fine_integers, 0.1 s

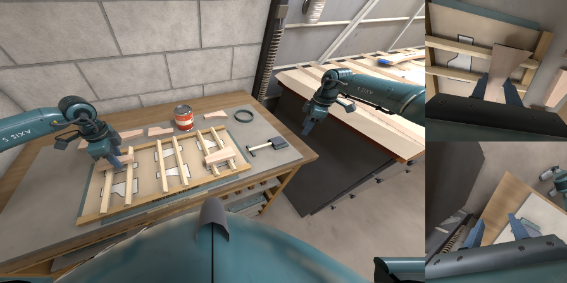R 575 -399 86, 1 0 -100, -90 45 -1, 53. L 415 338 71, 0 -1 -100, 94 33 -1, 34. Base. Head 0 46. Camera 110 0 483, 69 0 -72, 0 -100 0
57473,-39908,8600,-16510,26665,-69,5265,41548,33761,7118,18125,25598,-193,3371,0,0,0,-5,8028

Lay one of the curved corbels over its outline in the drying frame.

57468,-39918,8602,-16508,26666,-68,5265,41567,33684,6382,18279,25435,-96,10,9,-17,-1,15,8014
